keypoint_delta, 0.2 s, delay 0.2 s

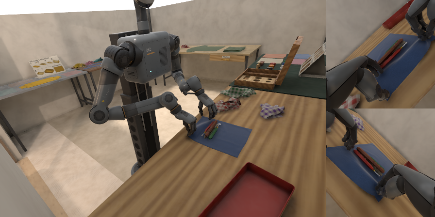R 89 545 728, 4 100 -2, 89 -4 -46, 0, tips 15 44 123, 24 50 125, 6 51 126, -13 47 121. L 213 548 880, 1 100 -4, -65 4 76, 51, tips 16 -13 124, 27 -80 125, 6 -80 125, -16 -81 121. Base. Camera 1379, -5 47 88, 99 11 0

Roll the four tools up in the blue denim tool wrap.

R500500500t505525489i499485493m500490494r500500500 L501502501496500502505500499t500500500i500500500m500499500r500499500
